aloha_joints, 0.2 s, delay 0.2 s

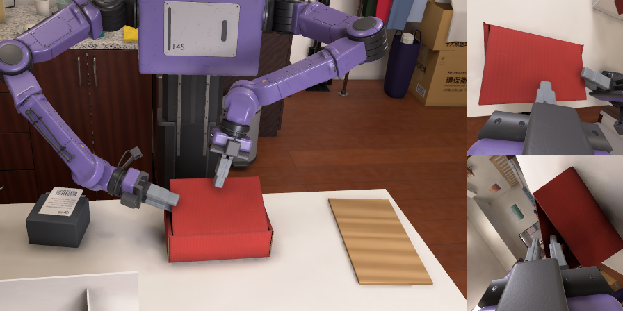R joints 60 56 76 98 30 -32 -26, 478 -82 115, 32 92 -22, -42 -8 -91, 22. L joints 97 33 63 117 -97 -60 109, 444 31 152, 26 -25 -93, -3 -97 25, 0. Torso joints 828. Base. Camera 1526 -122 873, -85 14 -51, 13 99 7
[1.691, 0.584, 1.100, 2.048, -1.692, -1.050, 1.909, 0.00, 1.046, 0.974, 1.322, 1.703, 0.523, -0.562, -0.449, 0.23, 0.828, 0.000, 0.000, 0.000]

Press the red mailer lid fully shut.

[1.660, 0.574, 1.079, 2.045, -1.752, -1.034, 1.939, 0.00, 1.175, 1.141, 1.218, 1.752, 0.326, -0.643, -0.474, 0.26, 0.828, 0.000, 0.000, 0.000]
